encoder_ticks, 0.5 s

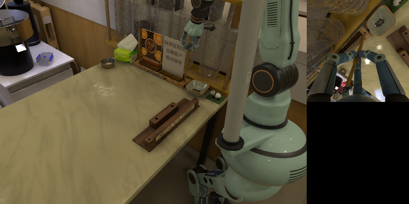R joints -6 4 117 -7 37 -117, 436 34 245, 23 -3 -97, -61 78 -17, 6, tips 0 -12 145, 10 5 145, -9 5 145. Torso joints 237. Base. Camera -457 688 749, 69 -36 -63, -43 -90 3
1975,2098,3375,1963,2466,715,6,0,-12,145,10,5,145,-9,5,145,237,0,0,2048

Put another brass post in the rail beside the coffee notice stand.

1984,2102,3377,1967,2458,705,2,-2,4,136,-8,-4,133,11,-7,130,237,0,0,2048
